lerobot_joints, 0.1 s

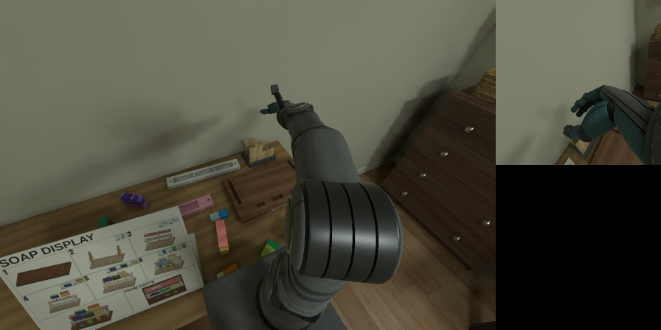R joints 44 -10 13 122 70 14 5, 506 -167 367, 80 38 -47, 36 -92 -14, 25, tips 13 19 104, 20 56 105, 5 57 105. Torso joints 584. Base. Camera 11 126 735, 61 -28 -74, -41 -91 0
{"j1.pos": 43.7, "j2.pos": -9.7, "j3.pos": 13.4, "j4.pos": 122.3, "j5.pos": 70.1, "j6.pos": 14.2, "j7.pos": 4.7, "grip.pos": 31, "thumb_x.pos": 12.8, "thumb_y.pos": 18.9, "thumb_z.pos": 104.4, "index_x.pos": 19.7, "index_y.pos": 55.6, "index_z.pos": 105.3, "middle_x.pos": 5.4, "middle_y.pos": 56.9, "middle_z.pos": 105.1, "t1.pos": 584.2, "forward.pos": 0.0, "left.pos": 0.0, "turn_left.pos": 0.0}

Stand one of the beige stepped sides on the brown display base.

{"j1.pos": 44.0, "j2.pos": -3.5, "j3.pos": 12.2, "j4.pos": 117.4, "j5.pos": 64.7, "j6.pos": 19.4, "j7.pos": -3.0, "grip.pos": 13, "thumb_x.pos": 13.4, "thumb_y.pos": 26.6, "thumb_z.pos": 102.8, "index_x.pos": 19.2, "index_y.pos": 54.0, "index_z.pos": 104.3, "middle_x.pos": 5.4, "middle_y.pos": 54.3, "middle_z.pos": 104.2, "t1.pos": 584.2, "forward.pos": -0.1, "left.pos": 0.0, "turn_left.pos": 0.0}
